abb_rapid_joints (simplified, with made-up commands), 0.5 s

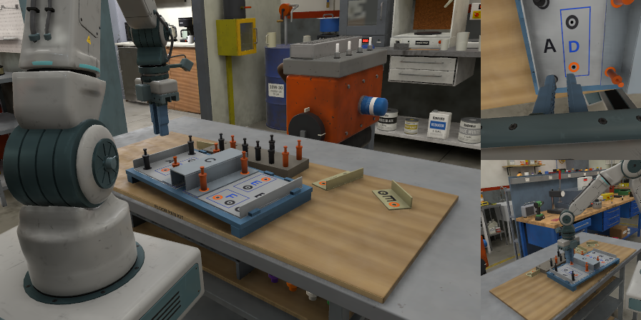R joints -18 17 4 115 -1 48 42, 462 163 999, 0 0 -100, -33 -94 0, 15. Torso joints 528. Camera -271 -437 1254, 83 44 -35, 45 -89 -5
MoveAbsJ [-18.3,17.5,4.1,115.0,-1.3,47.7,42.3], v10, fine, tool0;
g_MoveTo 14.7;
Set_torso [528.5];

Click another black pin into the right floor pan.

MoveAbsJ [-5.4,27.0,0.9,99.7,-0.1,53.6,25.3], v300, fine, tool0;
g_MoveTo 19.7;
